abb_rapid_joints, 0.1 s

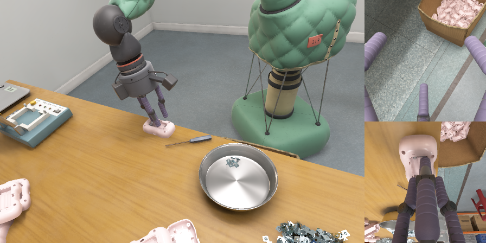R joints 58 49 1 47 1 69 45, 415 -747 787, 15 14 -98, -95 28 -11, 29. L joints 6 37 16 82 42 53 68, 600 49 855, 6 -79 -62, -98 -17 13, 102. Torso joints 109. Camera 868 -761 1171, -72 12 -68, 29 95 -14
T_ROB_R: MoveAbsJ [58.3,48.9,0.8,46.8,1.5,68.6,45.4], vmax, fine, tool0;
T_ROB_R: g_MoveTo 28.8;
T_ROB_L: MoveAbsJ [6.3,37.4,15.9,82.3,42.0,52.6,67.7], vmax, fine, tool0;
T_ROB_L: g_MoveTo 102.0;
Set_torso [109.5];

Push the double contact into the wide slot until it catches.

T_ROB_R: MoveAbsJ [58.3,49.4,0.6,46.3,1.5,69.0,45.4], vmax, fine, tool0;
T_ROB_R: g_MoveTo 29.0;
